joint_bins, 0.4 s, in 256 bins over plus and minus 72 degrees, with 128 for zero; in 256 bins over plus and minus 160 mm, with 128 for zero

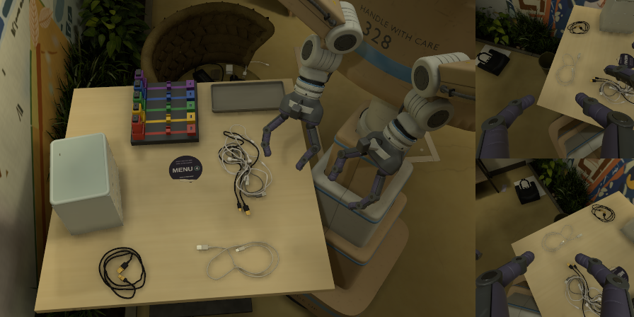R joints 116 -6 -121 136 -71 -33 -51, 354 -100 315, 57 11 -81, 19 -98 0, 59, tips 0 -38 146, 0 38 146. L joints 114 -2 -116 132 -64 -32 -77, 349 47 324, 52 -25 -82, -46 -89 -2, 59, tips 0 39 146, 0 -37 147. Torso joints 631. Base. Camera 870 162 1124, -46 -35 -82, -62 79 1

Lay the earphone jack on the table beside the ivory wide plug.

128 128 128 128 128 128 128 121 128 128 128 128 128 128 128 128 128 128 128 128 128 122 128 128 128 128 128 128 128 126 126 103
